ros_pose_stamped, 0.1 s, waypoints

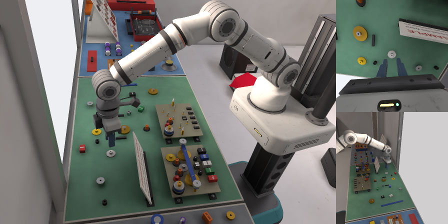R 733 23 73, -2 0 -100, -8 100 0, 25. Base. Camera 852 659 730, -35 -69 -63, -92 37 10
pose: {position: {x: 0.7330, y: 0.0232, z: 0.0729}, orientation: {x: 0.040, y: -0.999, z: 0.002, w: 0.008}}
gripper: {position: 0.0251}
base: {forward: 0.0000, left: 0.0000, turn_left: 0.000}

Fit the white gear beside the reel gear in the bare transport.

pose: {position: {x: 0.7331, y: 0.0225, z: 0.0503}, orientation: {x: 0.044, y: -0.999, z: 0.001, w: 0.006}}
base: {forward: -0.0007, left: 0.0000, turn_left: 0.000}
